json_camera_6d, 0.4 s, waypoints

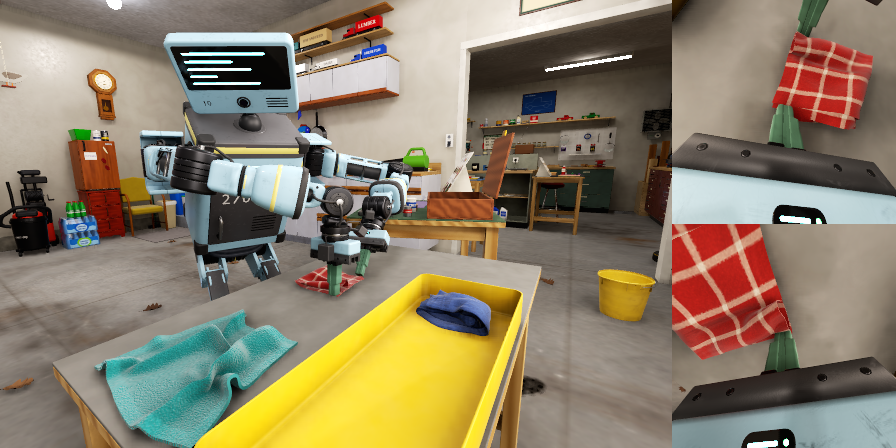R -4 155 753, -2 99 12, 81 9 -58, 0. L 66 129 873, -27 86 -43, -90 -6 44, 0. Base. Camera 302, -2 -98 -18
{"right": {"position": [-0.004, 0.155, 0.753], "rotation": [0.587, -0.087, 0.805, 0.810, 0.086, -0.581], "gripper": 0.000}, "left": {"position": [0.066, 0.129, 0.873], "rotation": [-0.350, -0.509, -0.787, -0.897, -0.061, 0.438], "gripper": 0.000}, "base": [0.000, 0.000, 0.000]}

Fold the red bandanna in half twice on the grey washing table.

{"right": {"position": [-0.005, 0.157, 0.752], "rotation": [0.587, -0.085, 0.805, 0.809, 0.088, -0.581], "gripper": 0.000}, "left": {"position": [0.065, 0.131, 0.871], "rotation": [-0.349, -0.507, -0.788, -0.897, -0.062, 0.437], "gripper": 0.000}, "base": [0.000, 0.000, 0.000]}
